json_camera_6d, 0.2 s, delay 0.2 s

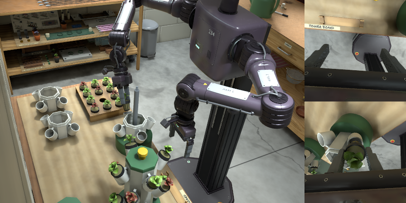R -126 -6 1525, 14 97 19, 34 -23 91, 43. L 106 168 1287, -8 78 62, -44 -59 68, 110. Base. Camera 1138, 8 -78 -62
{"right": {"position": [-0.126, -0.006, 1.525], "rotation": [-0.929, 0.064, 0.366, 0.343, -0.230, 0.911], "gripper": 0.043}, "left": {"position": [0.106, 0.168, 1.287], "rotation": [-0.895, 0.213, -0.392, -0.438, -0.586, 0.681], "gripper": 0.110}, "base": [0.000, 0.000, 0.000]}

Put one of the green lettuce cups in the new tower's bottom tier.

{"right": {"position": [-0.121, 0.011, 1.527], "rotation": [-0.928, 0.064, 0.366, 0.343, -0.230, 0.911], "gripper": 0.037}, "left": {"position": [0.106, 0.168, 1.287], "rotation": [-0.895, 0.213, -0.392, -0.438, -0.586, 0.681], "gripper": 0.110}, "base": [0.000, 0.000, 0.000]}
